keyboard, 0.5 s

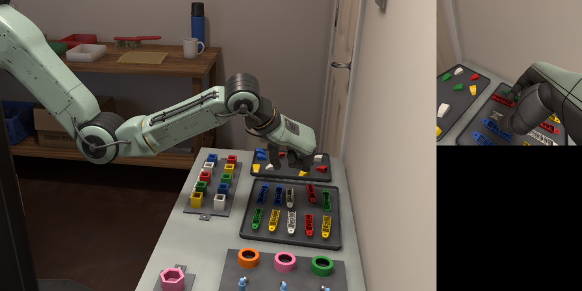R 179 516 1000, 1 93 36, 100 1 -5, 24, tips 19 25 149, 20 84 150, 8 52 89, -13 48 80. Base. Camera 617, 0 42 91, 100 -1 0

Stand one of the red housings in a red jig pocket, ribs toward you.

> d32 f25 s6 x12 thumb 0 6 -1 index 0 -2 0
